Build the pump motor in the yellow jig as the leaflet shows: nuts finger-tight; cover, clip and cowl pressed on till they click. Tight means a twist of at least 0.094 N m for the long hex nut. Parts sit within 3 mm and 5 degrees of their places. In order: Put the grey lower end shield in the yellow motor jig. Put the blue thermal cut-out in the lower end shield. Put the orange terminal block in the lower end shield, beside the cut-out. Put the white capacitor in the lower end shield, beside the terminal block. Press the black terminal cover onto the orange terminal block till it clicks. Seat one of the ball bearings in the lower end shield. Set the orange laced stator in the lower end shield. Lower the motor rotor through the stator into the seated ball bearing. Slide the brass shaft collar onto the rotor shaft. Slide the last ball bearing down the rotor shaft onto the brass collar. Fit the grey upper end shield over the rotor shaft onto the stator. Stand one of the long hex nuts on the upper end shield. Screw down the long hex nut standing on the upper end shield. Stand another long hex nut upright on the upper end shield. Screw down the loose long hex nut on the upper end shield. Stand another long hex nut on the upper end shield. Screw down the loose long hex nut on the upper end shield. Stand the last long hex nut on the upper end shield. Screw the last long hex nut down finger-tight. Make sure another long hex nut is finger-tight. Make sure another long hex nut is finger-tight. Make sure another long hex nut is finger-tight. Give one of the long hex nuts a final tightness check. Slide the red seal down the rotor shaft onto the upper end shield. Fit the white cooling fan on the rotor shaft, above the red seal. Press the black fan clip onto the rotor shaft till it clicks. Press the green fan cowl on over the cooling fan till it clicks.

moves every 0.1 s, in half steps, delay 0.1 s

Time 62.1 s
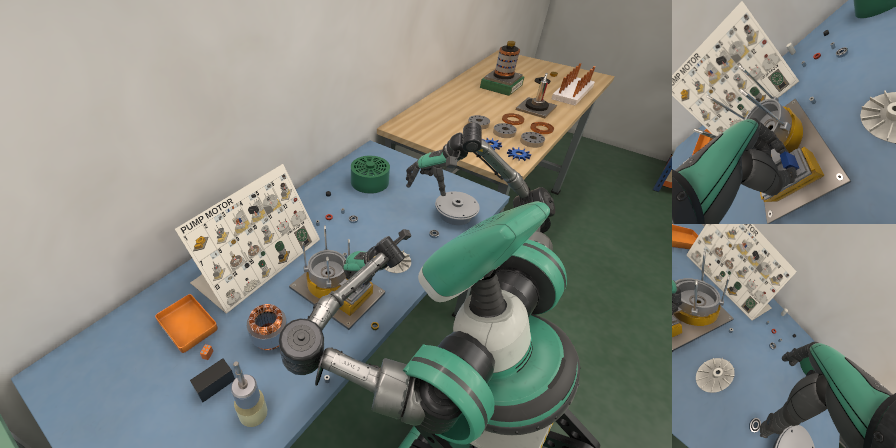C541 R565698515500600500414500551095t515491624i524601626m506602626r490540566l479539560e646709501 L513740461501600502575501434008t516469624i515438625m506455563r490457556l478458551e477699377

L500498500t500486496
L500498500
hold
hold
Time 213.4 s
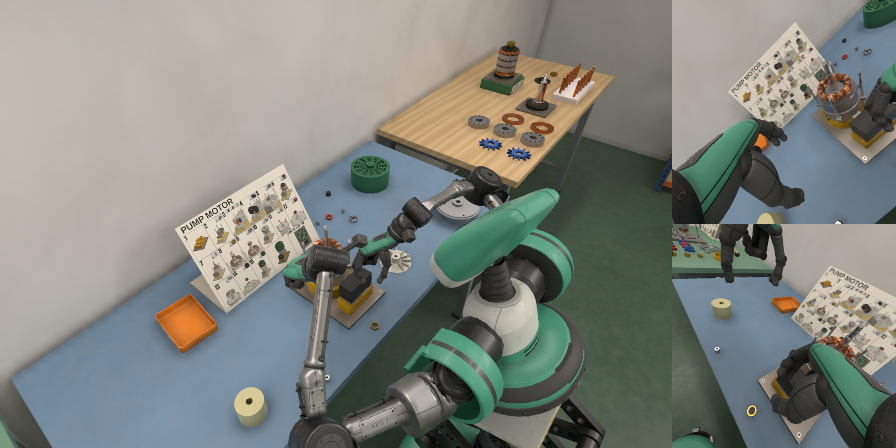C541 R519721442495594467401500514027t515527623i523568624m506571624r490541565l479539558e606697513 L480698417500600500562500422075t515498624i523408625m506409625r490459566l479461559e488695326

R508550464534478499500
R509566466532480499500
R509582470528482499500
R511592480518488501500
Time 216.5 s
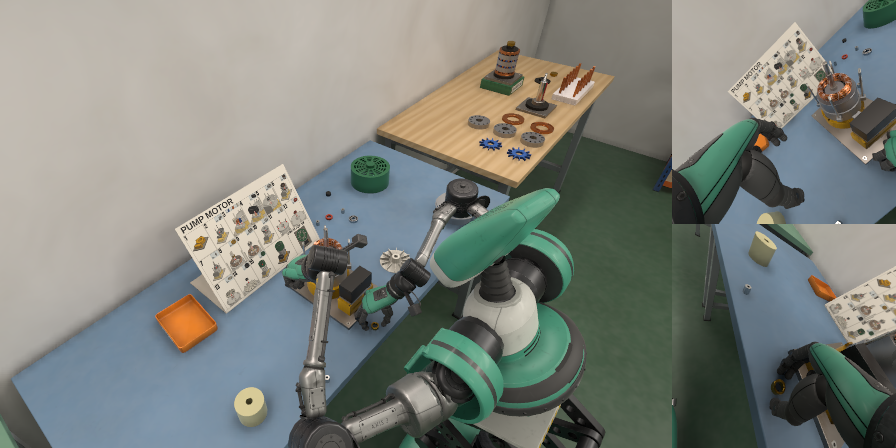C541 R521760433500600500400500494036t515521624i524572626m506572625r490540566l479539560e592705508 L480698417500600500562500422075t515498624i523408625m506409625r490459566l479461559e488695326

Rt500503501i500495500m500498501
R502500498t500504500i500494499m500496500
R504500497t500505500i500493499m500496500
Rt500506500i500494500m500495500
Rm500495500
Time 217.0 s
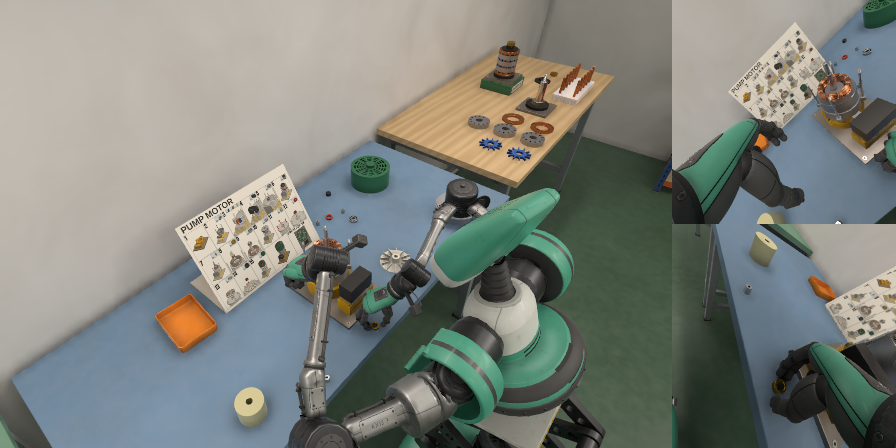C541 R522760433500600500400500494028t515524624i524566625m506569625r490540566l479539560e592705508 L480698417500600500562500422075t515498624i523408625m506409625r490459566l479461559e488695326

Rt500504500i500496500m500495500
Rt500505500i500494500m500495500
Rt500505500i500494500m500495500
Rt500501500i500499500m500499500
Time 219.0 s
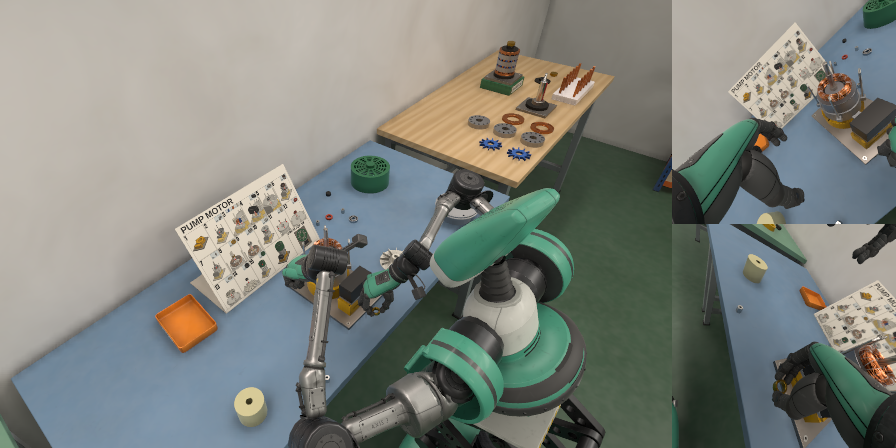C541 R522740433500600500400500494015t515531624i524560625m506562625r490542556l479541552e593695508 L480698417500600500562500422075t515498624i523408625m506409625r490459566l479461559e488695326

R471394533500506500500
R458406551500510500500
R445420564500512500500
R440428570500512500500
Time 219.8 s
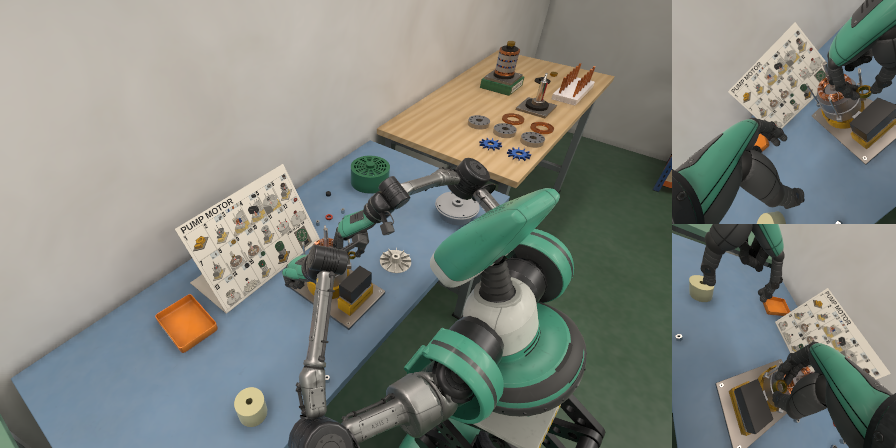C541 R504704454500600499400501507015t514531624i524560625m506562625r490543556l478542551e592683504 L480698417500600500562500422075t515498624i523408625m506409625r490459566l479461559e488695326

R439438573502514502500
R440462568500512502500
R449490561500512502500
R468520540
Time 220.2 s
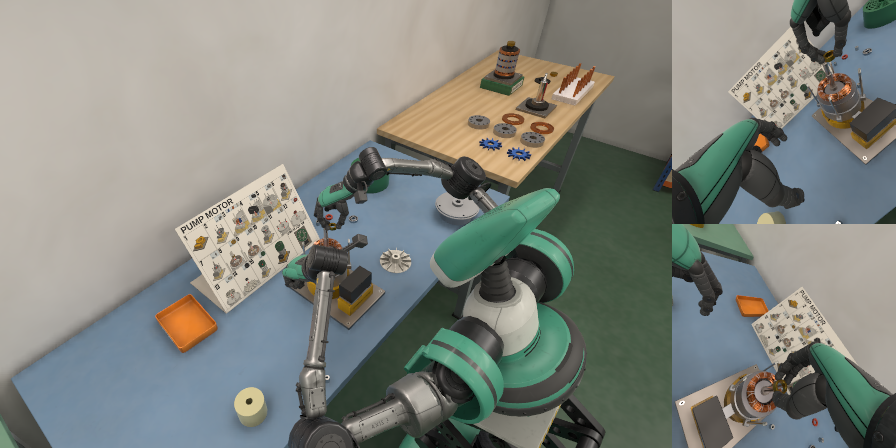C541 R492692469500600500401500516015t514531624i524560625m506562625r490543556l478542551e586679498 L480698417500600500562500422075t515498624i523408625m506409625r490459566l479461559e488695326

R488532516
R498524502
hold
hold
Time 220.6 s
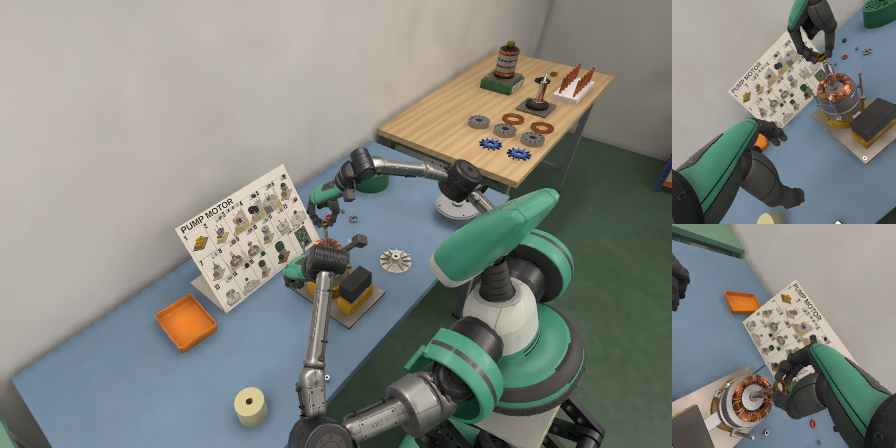C541 R487696474500600500402500519015t514531624i524560625m506562625r490543556l478542551e585681499 L480698417500600500562500422075t515498624i523408625m506409625r490459566l479461559e488695326

hold
hold
hold
R502504498500500502500
R501508496
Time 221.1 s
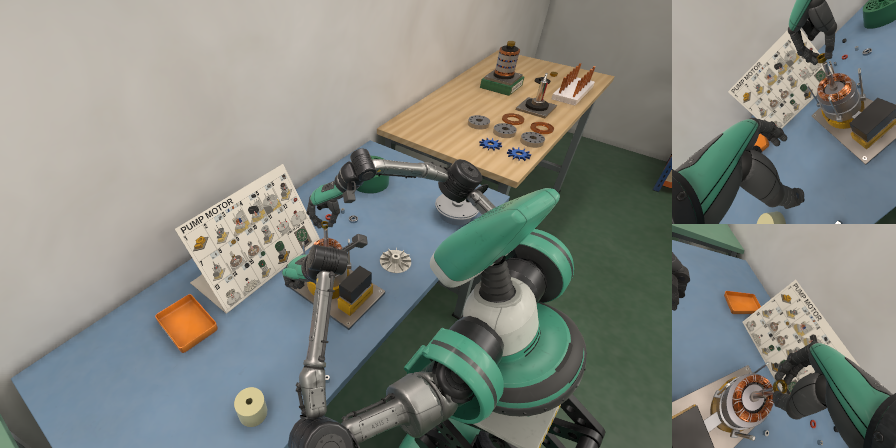C541 R487697474500600500402500519015t514531624i524560625m506562625r490543556l478542551e585681499 L480698417500600500562500422075t515498624i523408625m506409625r490459566l479461559e488695326

R501510496
R502510500
R500510500
R500510500
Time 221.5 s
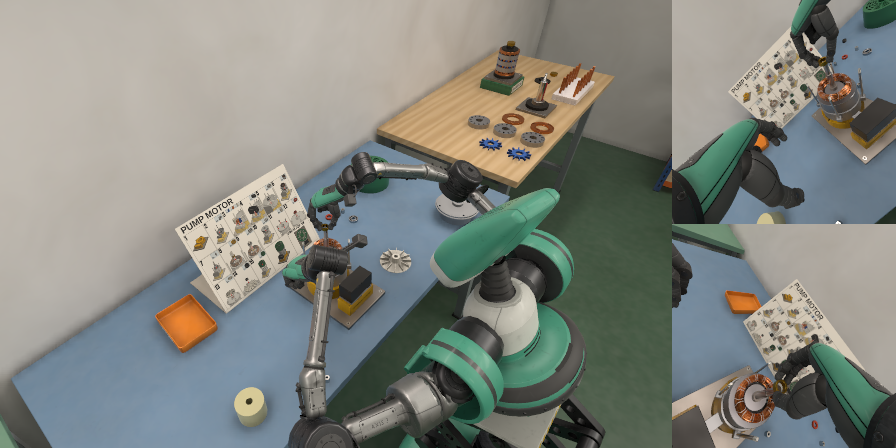C541 R487699473499600500402499519015t514531624i524560625m506562625r490543556l478542551e586682499 L480698417500600500562500422075t515498624i523408625m506409625r490459566l479461559e488695326

R500510500
R502512500
R502512500
R500512500
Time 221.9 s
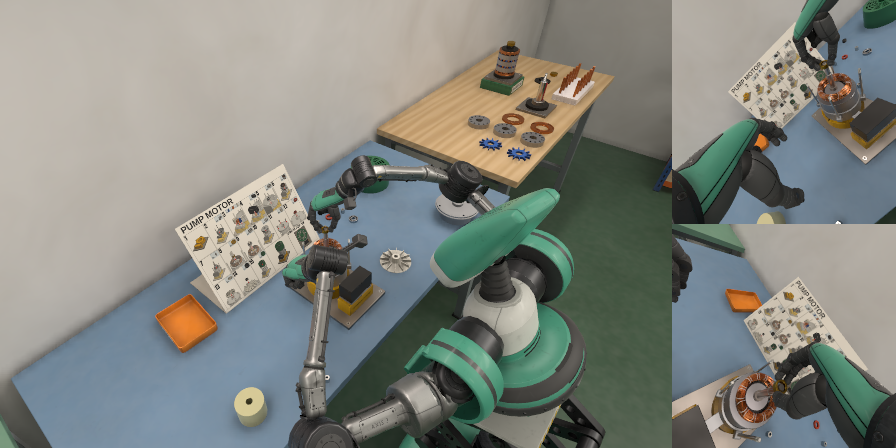C541 R487701473499600500402499519015t514531624i524560625m506562625r490543556l478542551e586683500 L480698417500600500562500422075t515498624i523408625m506409625r490459566l479461559e488695326

R500510500
R500510498
R502510498
R502512500
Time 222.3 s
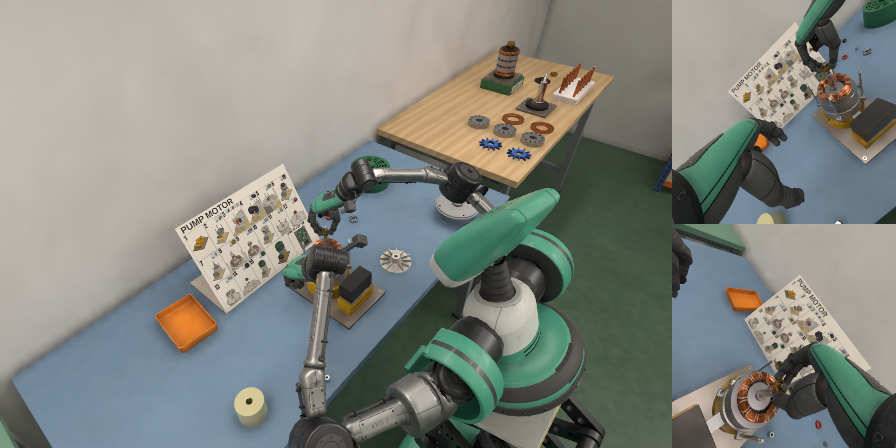C541 R487704473499600500402499519015t514531624i524560625m506562625r490543556l478542551e586684501 L480698417500600500562500422075t515498624i523408625m506409625r490459566l479461559e488695326

R500512502
R500510500
R500510500
R502512500
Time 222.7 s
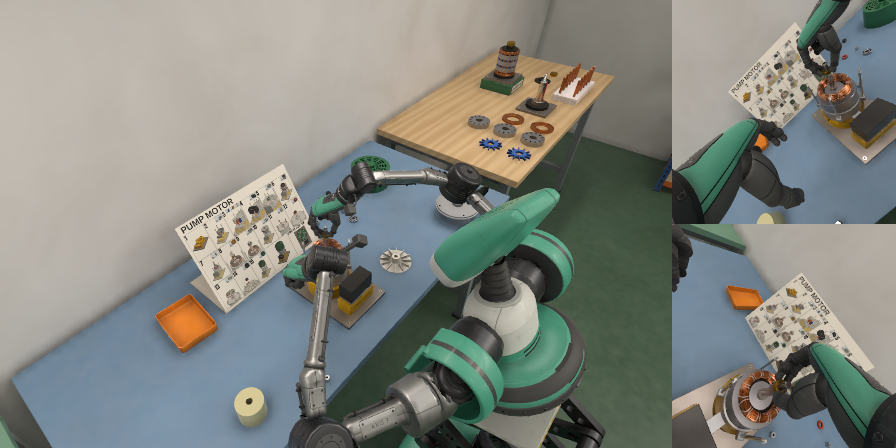C541 R487706473499600500402499519015t514531624i524560625m506562625r490543556l478542551e587685501 L480698417500600500562500422075t515498624i523408625m506409625r490459566l479461559e488695326

R502512500
R500510500
R500510500
R500510500
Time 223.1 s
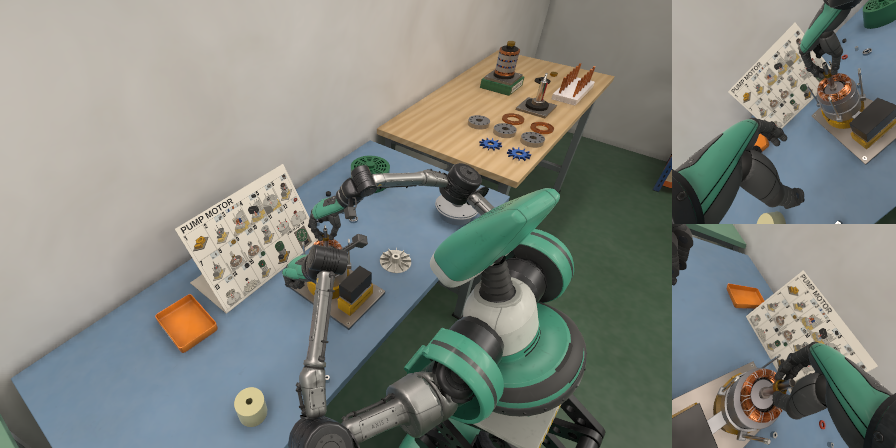C541 R487709473499600500402499519015t514531624i524560625m506562625r490543556l478542551e587687502 L480698417500600500562500422075t515498624i523408625m506409625r490459566l479461559e488695326

R500510500
R500512500
R502512500
R502512500
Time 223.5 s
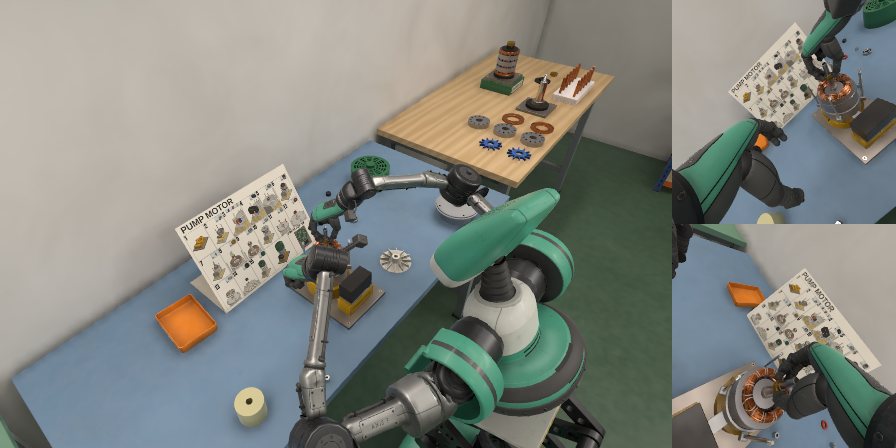C541 R487711473499600500402499519015t514531624i524560625m506562625r490543556l478542551e587688502 L480698417500600500562500422075t515498624i523408625m506409625r490459566l479461559e488695326

R500510500
R500512500
R500512498
R500512498
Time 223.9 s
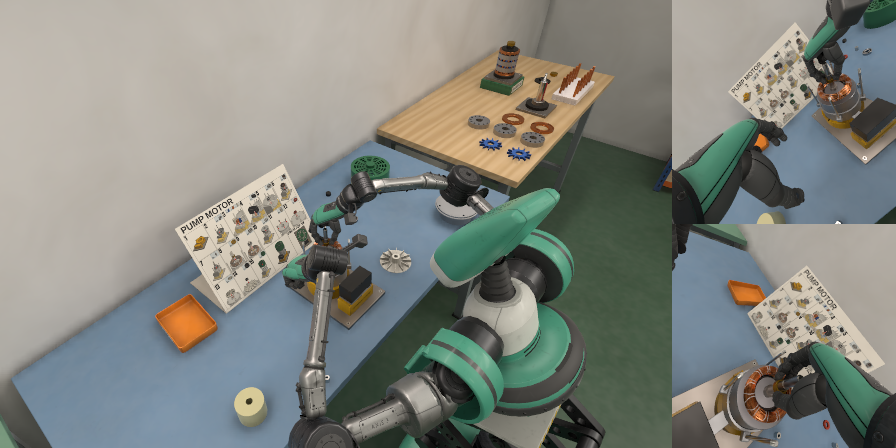C541 R487714473499600500402499519015t514531624i524560625m506562625r490543556l478542551e587689503 L480698417500600500562500422075t515498624i523408625m506409625r490459566l479461559e488695326

R500510500
R502510500
R502510500
R500512500
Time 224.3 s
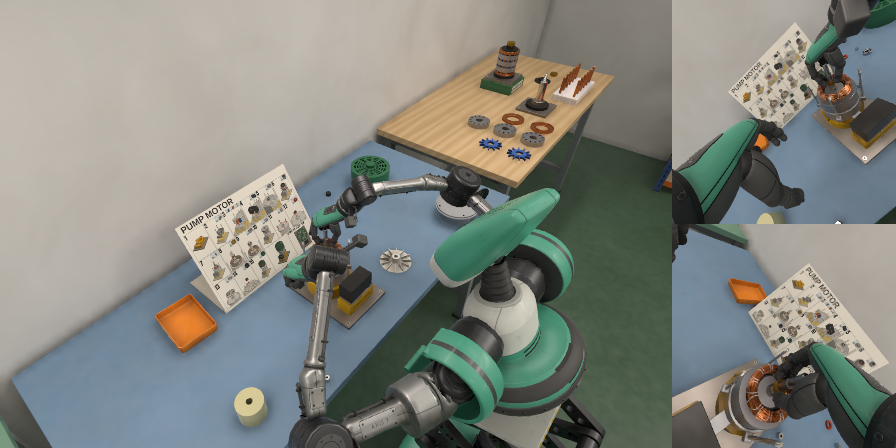C541 R487716473499600500402499519015t514531624i524560625m506562625r490543556l478542551e588690503 L480698417500600500562500422075t515498624i523408625m506409625r490459566l479461559e488695326

R500512500
R500512500
R500510500
R500510500
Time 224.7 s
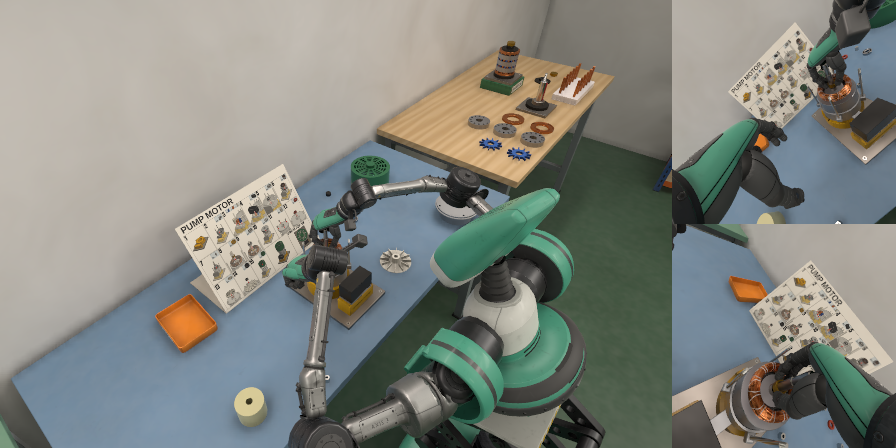C541 R487719473499600500402499519015t514531624i524560625m506562625r490543556l478542551e588691504 L480698417500600500562500422075t515498624i523408625m506409625r490459566l479461559e488695326

R502510500
R502510500
R500500500
hold
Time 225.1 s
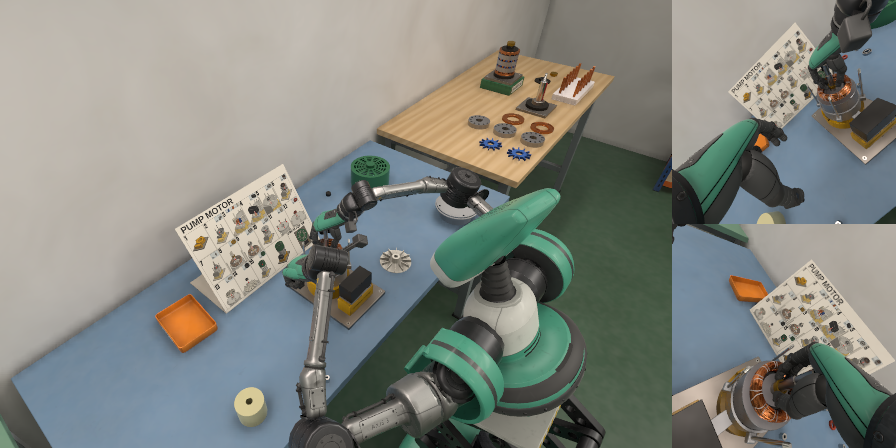C541 R487720473498600500402498519015t514532624i524560625m506562625r490543556l478542551e588692504 L480698417500600500562500422075t515498624i523408625m506409625r490459566l479461559e488695326

hold
hold
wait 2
R500498500t502514496
Rt501506498i499497499m500496498
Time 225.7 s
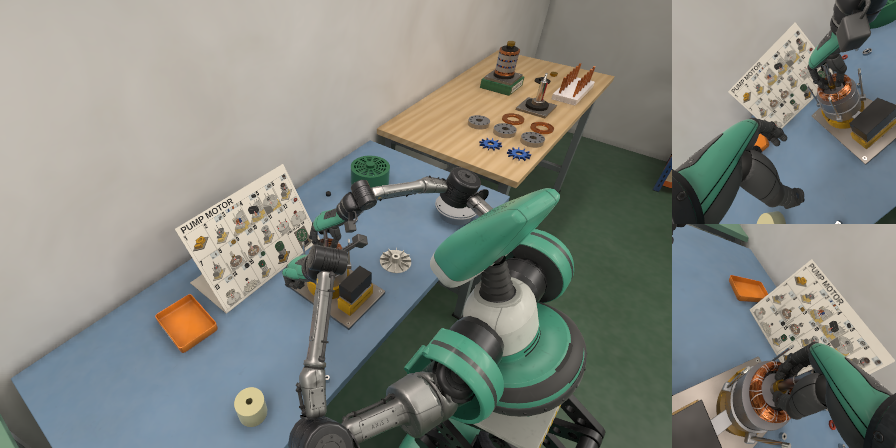C541 R487719473499600500402499519015t514531624i524560625m506562625r490543556l478542551e588692504 L480698417500600500562500422075t515498624i523408625m506409625r490459566l479461559e488695326

R500496500t500499500i500501500m500501500
hold
R502494500t500499500i500502500m500502500
R502494500t500499500i500502500m500502500
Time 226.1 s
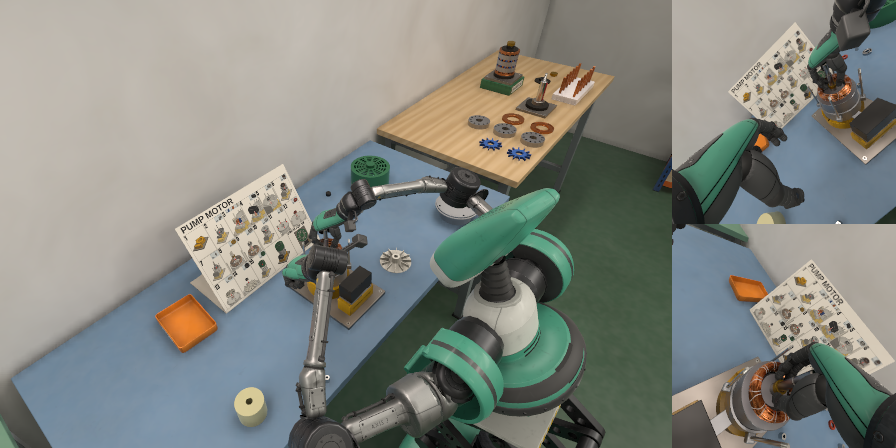C541 R487719473499600500402499519018t514529624i524561625m506564625r490543556l478542551e588692504 L480698417500600500562500422075t515498624i523408625m506409625r490459566l479461559e488695326

R500490500t500497500i500504500m500504500
R500486500t500495500i500507500m500505500r500498504l500498504
R500482498t501496500l500499503
R502480500r500498507l501498506
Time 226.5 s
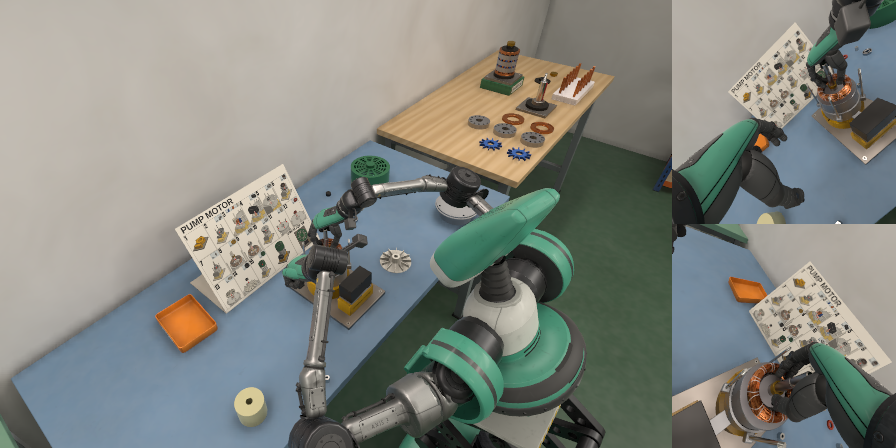C541 R487717473499600500402499519027t514526624i524567625m506568625r490542558l478541553e588691504 L480698417500600500562500422075t515498624i523408625m506409625r490459566l479461559e488695326

Rr500499504l500500503
R500494500r500500504l500500503
Rr500500502l500500502
Rr500500502
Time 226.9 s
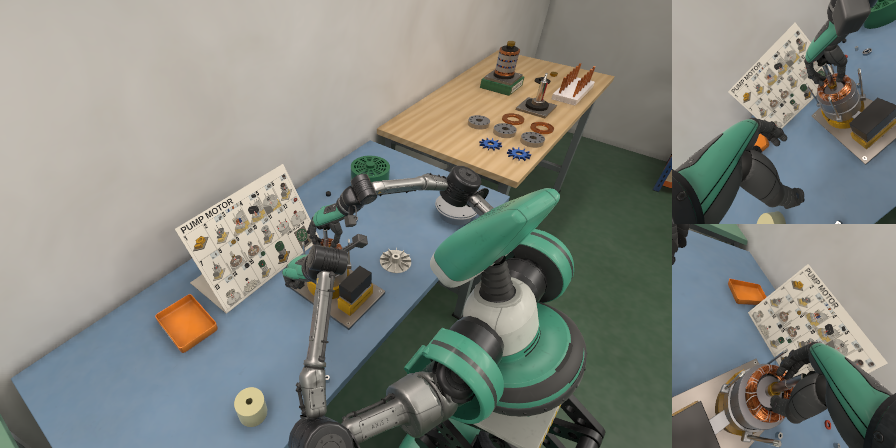C541 R487715473499600500402499519030t515524624i524569625m506570625r490541563l478540557e588690503 L480698417500600500562500422075t515498624i523408625m506409625r490459566l479461559e488695326

R502496500t500497500i500503500m500503500r500500502
R502480500t500491500i500509500m500509500l500500501
R500460500r500499501
R500440498
R500430498l501499501
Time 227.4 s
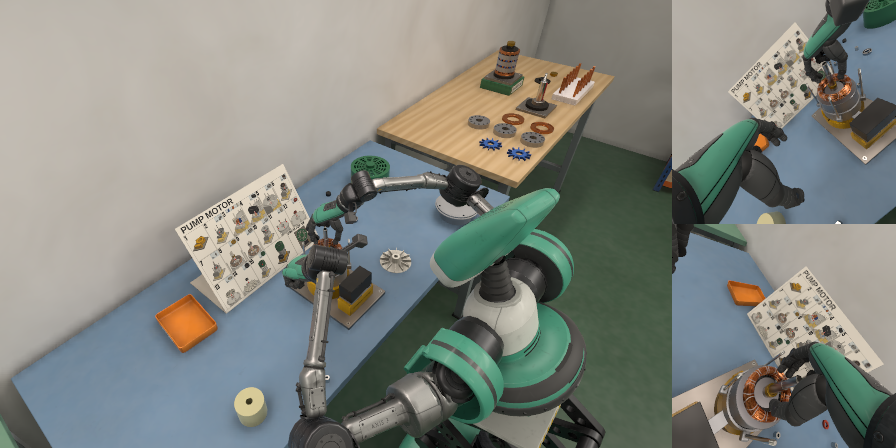C541 R487711473499600500402499519044t515518624i524576625m506577625r490541566l478540559e587688503 L480698417500600500562500422075t515498624i523408625m506409625r490459566l479461559e488695326

R500424500
R503430506500502500500
R512464537500514500500
R521506569500528500500
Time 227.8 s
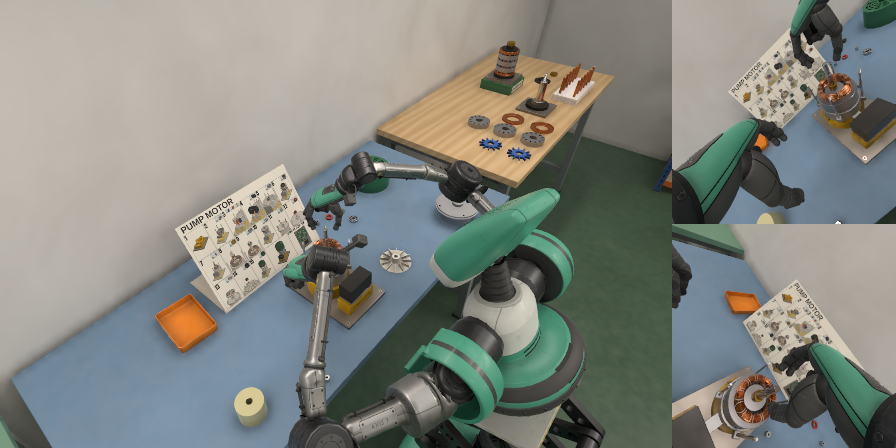C541 R488697474499600500402499520048t515516624i524578625m506579625r490540566l479539560e585682499 L480698417500600500562500422075t515498624i523408625m506409625r490459566l479461559e488695326

R527540591500534500500
R527554593500536500500
R527558591500536500500
R529558591502536498500
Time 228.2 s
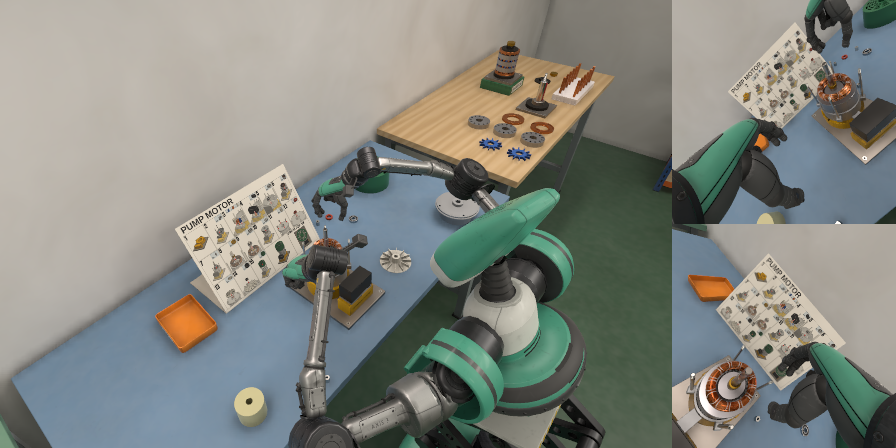C541 R492702490499600500409499540048t515516624i524578625m506579625r490540566l479539560e592684504 L480698417500600500562500422075t515498624i523408625m506409625r490459566l479461559e488695326

R529558593502536498500
R529558593500536500500
R527560593500536500500
R527558591500534500500
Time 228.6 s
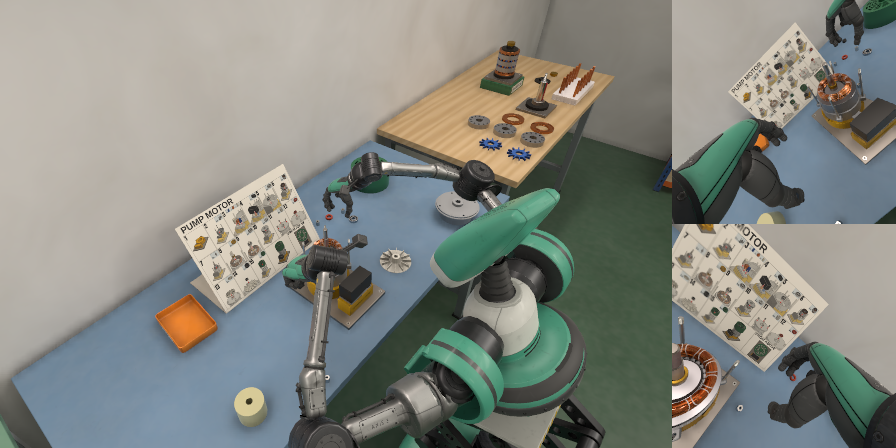C541 R498714509499600500422499562048t515516624i524578625m506579625r490540566l479539560e599689509 L480698417500600500562500422075t515498624i523408625m506409625r490459566l479461559e488695326

R527558591500534498500
R527558591502536500500
R527558591502536500500
R527558591500536500500
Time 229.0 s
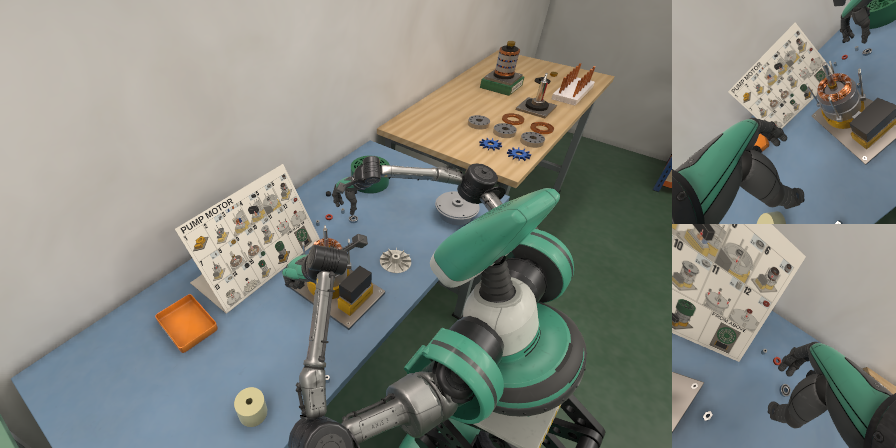C541 R503726528500600500440500580048t515516624i524578625m506579625r490540566l479539560e603694512 L480698417500600500562500422075t515498624i523408625m506409625r490459566l479461559e488695326

R527562589500534500500
R525568581500532500500
R520576564502524500500
R513576542502516500500
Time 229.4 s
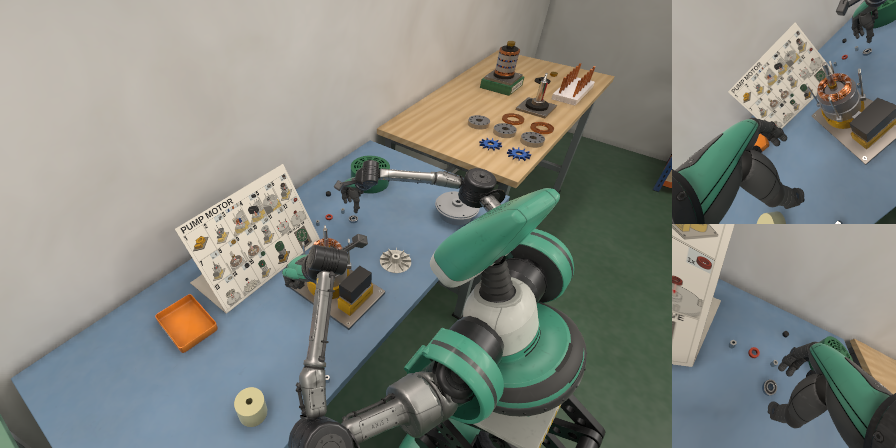C541 R509739546500600500461500592048t515516624i524578625m506579625r490540566l479539560e604699512 L480698417500600500562500422075t515498624i523408625m506409625r490459566l479461559e488695326

R507564521502508500500
R503546508500504500500
R502524500
hold
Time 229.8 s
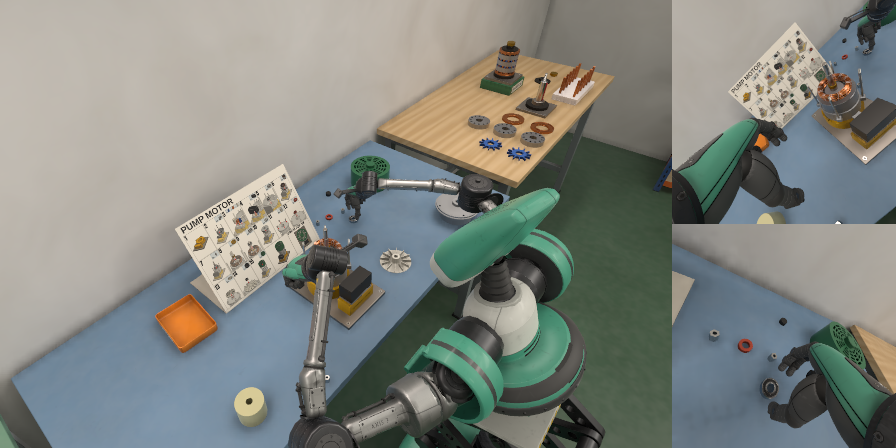C541 R510753552500600500468500595048t515516624i524578625m506579625r490540566l479539560e604704513 L480698417500600500562500422075t515498624i523408625m506409625r490459566l479461559e488695326

hold
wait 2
R498502500
R496504501
R496508501
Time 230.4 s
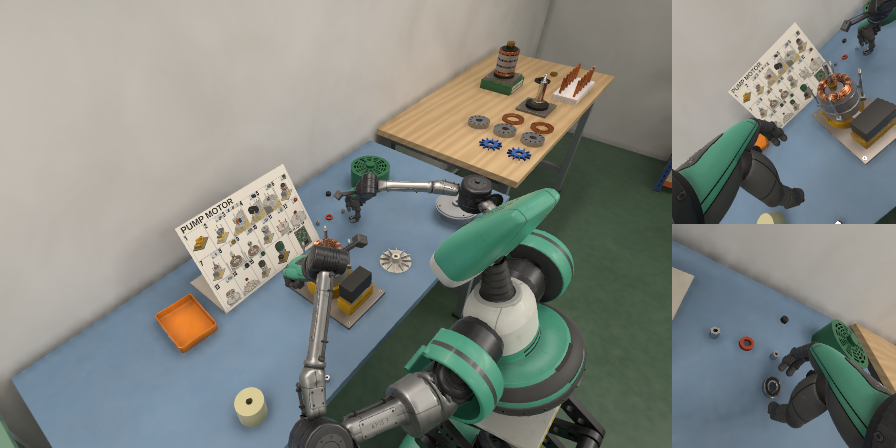C541 R510754552500600500468500595048t515516624i524578625m506579625r490540566l479539560e603705513 L480698417500600500562500422075t515498624i523408625m506409625r490459566l479461559e488695326

R496508501
R498510500
R500510500
R502512500
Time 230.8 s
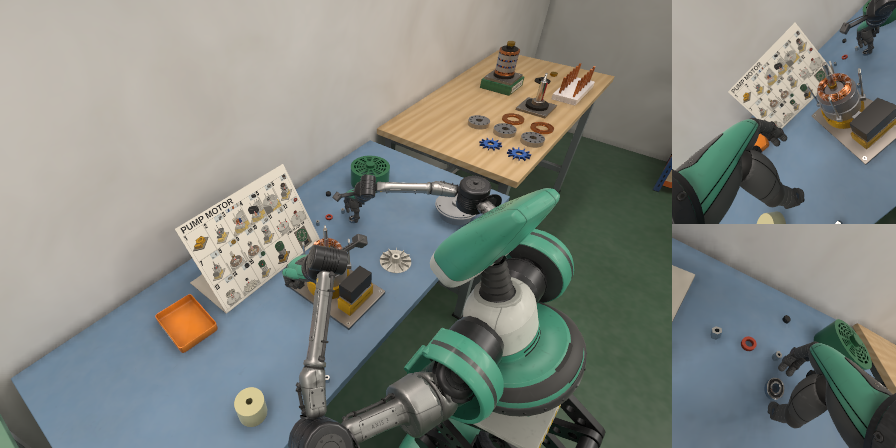C541 R509756552500600500468500595048t515516624i524578625m506579625r490540566l479539560e602706512 L480698417500600500562500422075t515498624i523408625m506409625r490459566l479461559e488695326

R500510500
R500510500
R500510498
R500510498
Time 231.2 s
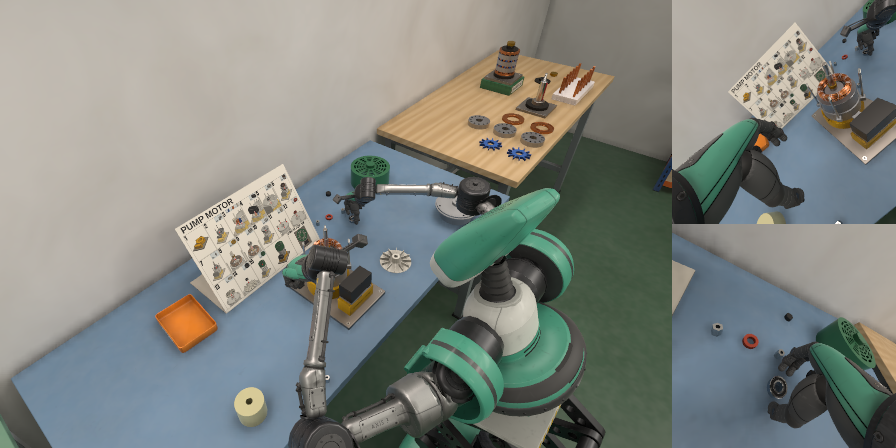C541 R509758552500600500468500595048t515516624i524578625m506579625r490540566l479539560e602707512 L480698417500600500562500422075t515498624i523408625m506409625r490459566l479461559e488695326

R500510500
R500510500
R502510500
R500500500
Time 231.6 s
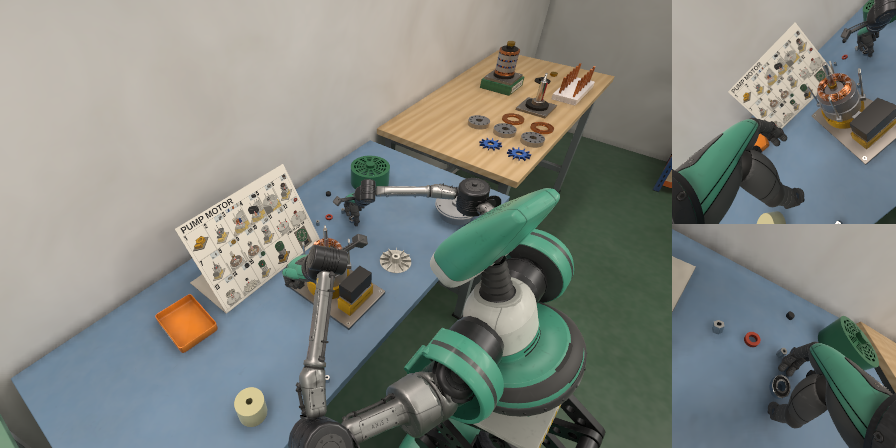C541 R509760552500600500468500595048t515515624i524578625m506579625r490540566l479539560e602707512 L480698417500600500562500422075t515498624i523408625m506409625r490459566l479461559e488695326

hold
R500500500
hold
hold
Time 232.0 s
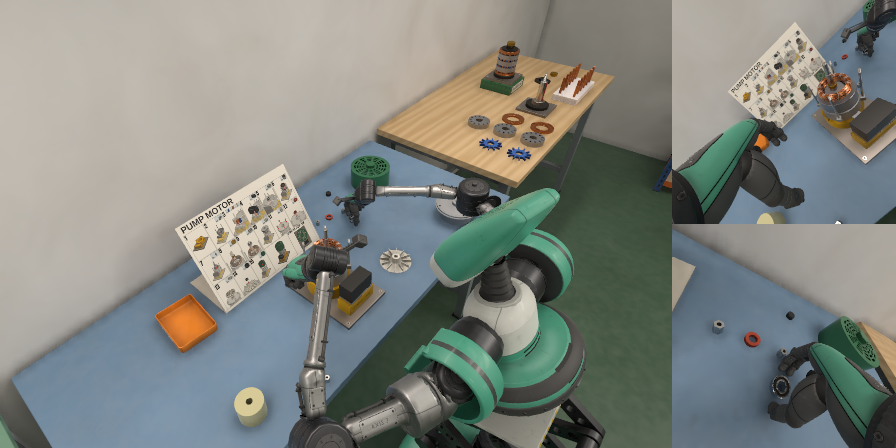C541 R509760552500600500468500595048t515516624i524578625m506579625r490540566l479539560e602707512 L480698417500600500562500422075t515498624i523408625m506409625r490459566l479461559e488695326

hold
R502498500t500505500i500496500m500496500
R504498499i500495500
Rt500505500m500495500
Rt500504500i500495500m500496500
